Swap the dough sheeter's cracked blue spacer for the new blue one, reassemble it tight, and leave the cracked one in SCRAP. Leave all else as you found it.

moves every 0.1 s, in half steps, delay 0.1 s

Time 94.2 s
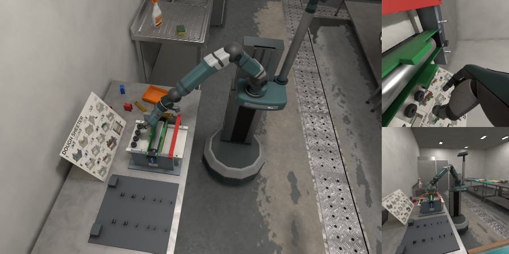C554 R444772457435572525465501406024t515519624i515574625m507543574e556692507

R534484396500484500500
R533484398500484500500
R530484399500484500500
R529484400500486500500
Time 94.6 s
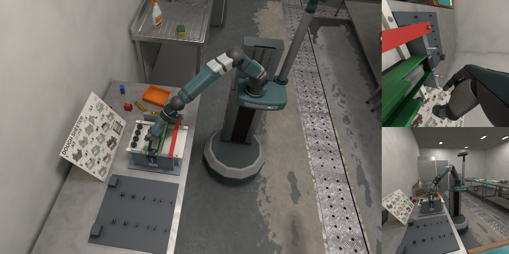C554 R451768433432572516478501403024t515519624i515574625m507543574e557694500

R527492413498488499500
R523510435499490502500
R514528460499494502500
R507540481
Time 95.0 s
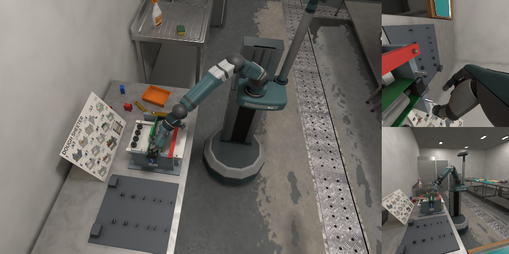C554 R455768417431572510486501401024t515519624i515574625m507543574e558698493

R503536495
hold
R500504500
hold
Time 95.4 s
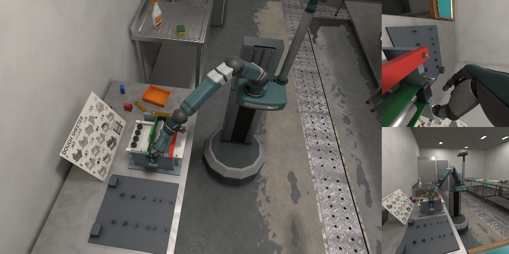C554 R456774416431572510486500401024t515519624i515574625m507543574e556700491

hold
R500514500
R502530501
R501542498
R501542498t500505500i500496500
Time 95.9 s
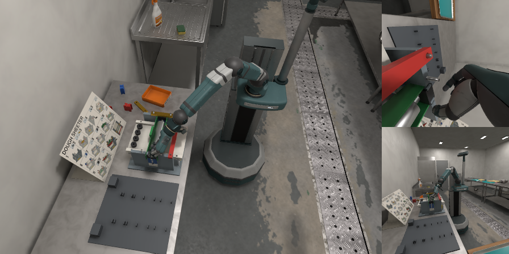C554 R456776416431572510486500401024t515519624i515574625m507543574e556701491

R500534500
R502524501t500505500i500496500
R502512501t500504500i500496500
R500504500t500504500i500496500
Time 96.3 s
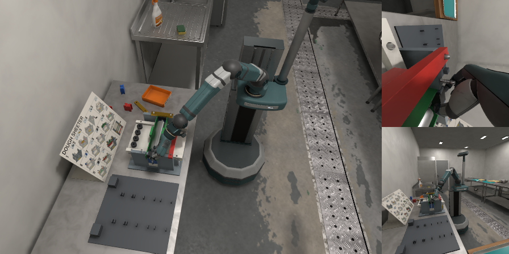C554 R456784416431572510486500401018t515524624i515570625m507543574e554704489

Rt500504500i500496500
Rt500504500i500495500
Rt500504500i500495500
Rt500501500i500498500
